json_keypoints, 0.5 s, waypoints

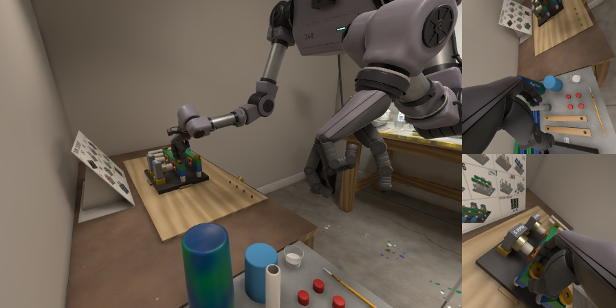R 485 -398 141, -1 0 -100, 9 -100 0, 33, tips 15 23 124, 23 70 126, 5 70 125, -12 43 56, -28 40 51. L 450 343 298, 4 37 -93, -52 80 30, 65, tips 15 -7 125, 24 -86 125, 5 -87 125, -11 -40 66, -27 -37 60. Base. Camera 772 510 466, -49 -81 -32, -84 53 -5
{"right": {"points": [485.9, -398.7, 261.2, 482.9, -372.2, 141.3, 487.7, -424.5, 141.1], "thumb": [15.0, 22.5, 124.4], "index": [22.6, 70.3, 125.8], "middle": [5.0, 69.8, 125.0], "ring": [-11.8, 42.8, 55.7], "little": [-27.7, 39.9, 50.9]}, "left": {"points": [444.8, 297.7, 409.1, 427.8, 376.5, 310.7, 471.8, 308.8, 285.3], "thumb": [15.2, -7.1, 124.6], "index": [24.1, -86.5, 125.3], "middle": [5.0, -87.3, 125.1], "ring": [-11.3, -40.3, 66.0], "little": [-27.0, -37.5, 59.5]}, "base": [0.0, 0.0, 0.000]}

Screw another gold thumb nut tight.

{"right": {"points": [484.5, -398.1, 261.4, 460.4, -388.1, 141.3, 509.4, -408.9, 141.6], "thumb": [15.2, 22.7, 124.4], "index": [22.2, 70.7, 125.8], "middle": [5.0, 70.3, 125.0], "ring": [-11.6, 40.8, 64.7], "little": [-27.3, 37.8, 58.8]}, "left": {"points": [444.8, 297.7, 408.8, 427.9, 376.7, 310.5, 471.9, 308.9, 285.0], "thumb": [15.3, -7.1, 124.5], "index": [24.5, -86.3, 125.6], "middle": [5.0, -87.8, 125.2], "ring": [-11.3, -40.3, 65.3], "little": [-27.1, -37.2, 59.8]}}
